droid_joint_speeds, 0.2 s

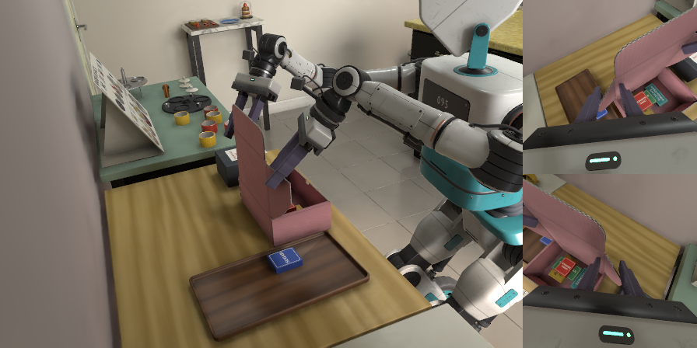R joints 85 24 -49 74 -112 86 5, 670 -109 198, 53 37 -77, 58 -81 1, 44. L joints 107 37 -84 93 -103 76 45, 625 133 198, 63 -15 -76, -24 -97 0, 44. Torso joints 209. Base. Camera 777 951 673, -13 -86 -49, -98 20 -8

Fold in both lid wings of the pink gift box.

[0.02, -0.03, -0.16, 0.33, -0.39, 0.12, 0.93, 0.66, 0.11, -0.25, -0.12, 0.03, -0.25, 0.32, 0.87, 0.66, 0.000, 0.000, 0.000, 0.00]
